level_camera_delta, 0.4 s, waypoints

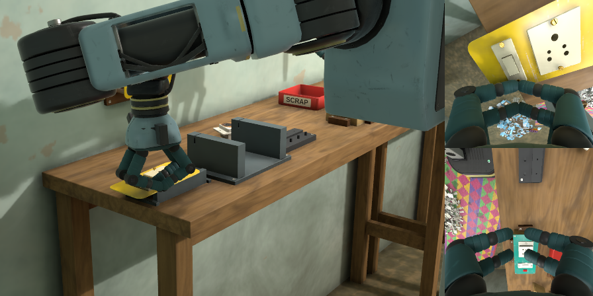R 265 291 1483, 0 100 0, -79 0 62, 14, tips 19 -15 109, 19 15 109, -19 15 109, -19 -15 110. L -103 409 1024, 7 100 -7, 88 -3 47, 0, tips 19 5 108, 19 -7 108, -19 -5 107, -19 5 107. Base. Camera 434, 0 31 95, 100 0 0

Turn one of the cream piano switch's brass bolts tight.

R500500500500500500499t500500500i500500500m500500500r500500500 L500499499500501500500t500491492i500517484m500514487r500486487 B500500500
